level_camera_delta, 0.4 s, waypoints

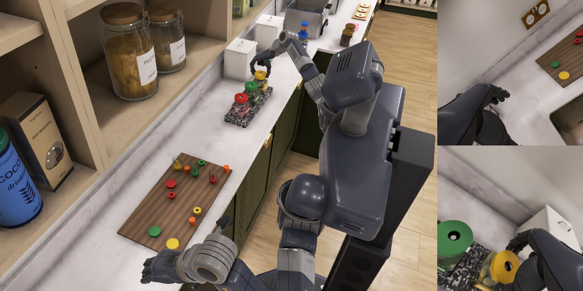R 205 915 1505, 0 100 0, -85 0 53, 56, tips 15 10 125, 23 80 126, 6 81 125, -10 40 66, -21 39 60. L -102 787 388, 0 100 0, 90 0 -44, 96, tips 15 12 123, 21 -106 124, 4 -106 125, -13 -107 122, -28 -104 102. Base. Camera 1047, 0 68 73, 100 0 0

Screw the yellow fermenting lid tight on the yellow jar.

R501500500500557500483t501513499i500496499m500494499r500500497l501500497 L500500500500500500500 B500500500
